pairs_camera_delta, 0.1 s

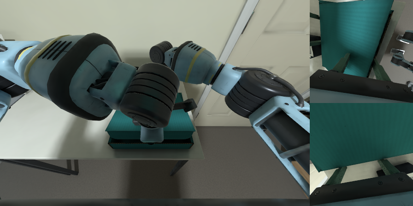R 26 -52 547, 0 66 75, -100 0 0, 92. L -7 74 340, -1 40 92, 0 92 -40, 67. Base. Head 0 49. Camera 423, 0 -66 -75

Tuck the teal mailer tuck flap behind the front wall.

R: position x=+0 y=+2 z=-1 rotation rx=-0.5 ry=-0.2 rz=+0.0 | L: position x=+0 y=-3 z=+3 rotation rx=+0.6 ry=+0.0 rz=-0.1 grip=-1
